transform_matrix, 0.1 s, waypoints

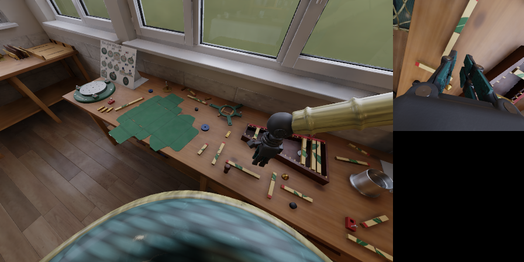R 506 -174 820, 0 -1 -100, 100 -3 0, 19. Base. Head 15 49. Camera 125 20 1393, 63 17 -76, 26 -97 0
matrix: 0.035 0.999 -0.005 0.506 0.999 -0.035 -0.014 -0.174 -0.015 -0.004 -1.000 0.820; gripper: 0.019
base: 0.000 0.000 0.000
head: 0.261 0.859

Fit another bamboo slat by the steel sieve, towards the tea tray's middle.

matrix: 0.219 0.976 -0.008 0.486 0.976 -0.219 -0.003 -0.144 -0.005 -0.008 -1.000 0.803
base: 0.001 0.000 0.001
